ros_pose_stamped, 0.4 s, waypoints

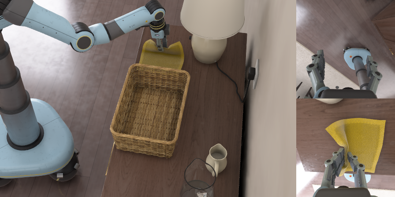R 601 -396 885, 15 -2 -99, -70 -70 -9, 6. L 502 241 923, 0 0 -100, 0 -100 0, 104. Camera -306 -1579 2373, 36 51 -78, 81 -58 -1
right_pose: {position: {x: 0.6006, y: -0.3960, z: 0.8853}, orientation: {x: -0.920, y: 0.384, z: -0.075, w: 0.019}}
right_gripper: {position: 0.0058}
left_pose: {position: {x: 0.5017, y: 0.2409, z: 0.9234}, orientation: {x: 1.000, y: 0.000, z: 0.000, w: 0.001}}
left_gripper: {position: 0.1040}

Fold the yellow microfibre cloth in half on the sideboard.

right_pose: {position: {x: 0.5636, y: -0.4326, z: 0.8808}, orientation: {x: -0.922, y: 0.372, z: -0.085, w: 0.060}}
right_gripper: {position: 0.0063}
left_pose: {position: {x: 0.5016, y: 0.2412, z: 0.9234}, orientation: {x: 1.000, y: 0.000, z: 0.000, w: 0.000}}
